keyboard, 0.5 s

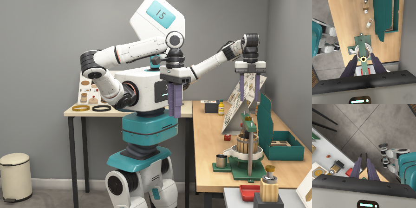R 63 326 1285, 0 100 -1, -51 1 86, 22. L 416 352 1653, 1 100 0, 100 -1 -6, 52. Base. Camera 679, 0 22 98, 100 1 0

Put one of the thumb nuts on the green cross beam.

L> a2 f20 w100 q3 x10
